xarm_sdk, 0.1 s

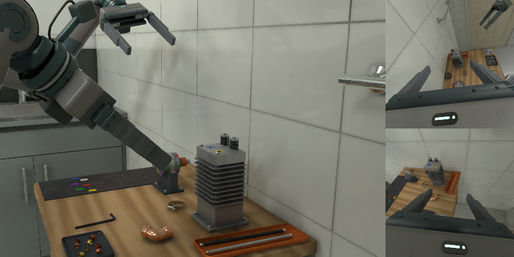R 624 98 252, 40 66 -64, 73 -65 -21, 110. L 459 576 397, 72 -44 -54, -61 -77 -17, 128. Camera 853 -468 403, -25 95 -21, 97 26 0
right.set_servo_cartesian([623.7, 98.0, 251.8, -162.0, -47.5, 35.1])
right.set_gripper_position(730)
left.set_servo_cartesian([459.3, 575.5, 396.8, -162.1, -55.6, -53.1])
left.set_gripper_position(850)

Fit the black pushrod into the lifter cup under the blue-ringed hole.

right.set_servo_cartesian([643.1, 143.1, 207.1, -166.2, -45.3, 35.7])
right.set_gripper_position(621)
left.set_servo_cartesian([459.3, 575.4, 396.7, -162.0, -55.7, -53.2])
